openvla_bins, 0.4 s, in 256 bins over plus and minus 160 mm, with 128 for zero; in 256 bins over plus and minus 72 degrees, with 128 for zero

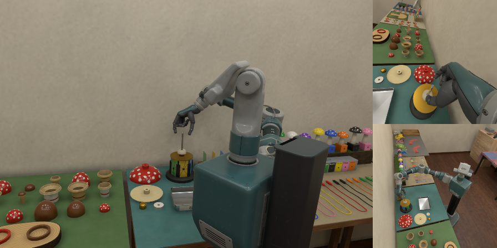R -18 36 1347, -14 99 -8, -96 -12 24, 34, tips 15 13 124, 15 81 125, 6 43 75, -10 40 66, -21 39 59. Base. Camera 653, 5 -96 -29

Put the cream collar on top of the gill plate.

127 164 139 128 128 128 92 128 128 128 128 128 128 128 128 128 128 128 128 128 128 128 128 128 128
